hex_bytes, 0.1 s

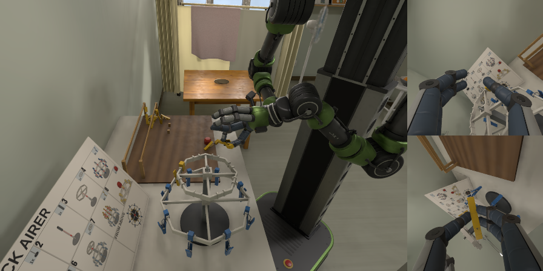R 98 494 656, -69 46 -56, 64 75 -18, 6, tips 0 -14 145, 12 10 147, -12 9 146. L 47 336 524, -98 5 -19, -6 86 52, 28, tips 0 23 146, 12 -22 146, -12 -22 146. Base. Camera 662, 2 58 81, 100 -3 0

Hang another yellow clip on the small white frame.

800800800800800800FFF80080080080080080080080080080983E7BD8238F691DC7A800800800800800800800800800800800800
